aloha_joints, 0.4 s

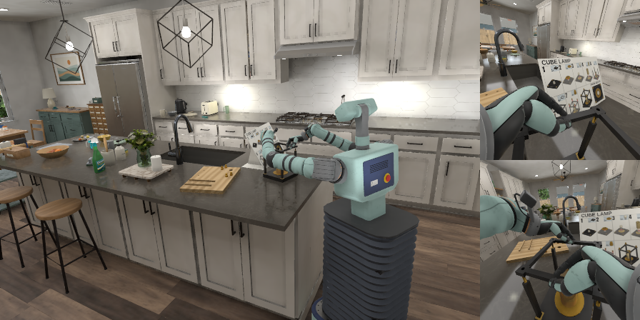R joints 71 36 -32 85 96 -71 74, 597 -3 214, -17 75 -64, 98 21 0, 1, tips 13 30 104, 13 49 105, 6 38 53. L joints 87 33 -49 53 85 -52 79, 738 36 214, 16 -75 -64, -98 -21 0, 1, tips 13 -29 104, 14 -48 106, 6 -38 52. Torso joints 254. Base. Camera -902 1257 786, 82 -48 -31, -52 -85 -6
[1.518, 0.572, -0.861, 0.933, 1.487, -0.914, 1.373, 0.01, 0.013, -0.029, 0.104, 0.014, -0.048, 0.106, 0.006, -0.038, 0.052, 1.239, 0.636, -0.558, 1.483, 1.670, -1.232, 1.284, 0.01, 0.013, 0.030, 0.104, 0.013, 0.049, 0.105, 0.006, 0.038, 0.053, 0.254, 0.000, 0.000, 0.000]

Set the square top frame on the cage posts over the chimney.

[1.503, 0.595, -0.873, 0.988, 1.448, -0.915, 1.441, 0.00, 0.016, -0.051, 0.095, 0.017, -0.027, 0.096, 0.006, -0.038, 0.052, 1.230, 0.636, -0.556, 1.486, 1.686, -1.234, 1.264, 0.00, 0.016, 0.050, 0.096, 0.017, 0.030, 0.096, 0.006, 0.038, 0.053, 0.254, 0.000, 0.000, 0.000]
